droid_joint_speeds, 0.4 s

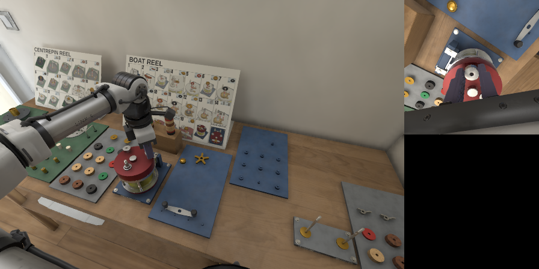R joints -98 106 88 109 -106 -86 -146, 586 312 149, 1 0 -100, -71 -71 0, 24. Torso joints 645. Base. Head 18 43. Camera 249 26 602, 70 23 -68, 31 -95 0

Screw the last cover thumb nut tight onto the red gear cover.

[0.00, -0.03, 0.03, 0.01, 0.04, 0.02, -0.01, 1.00, 0.000, 0.000, 0.000, 0.000, 0.00, 0.00]
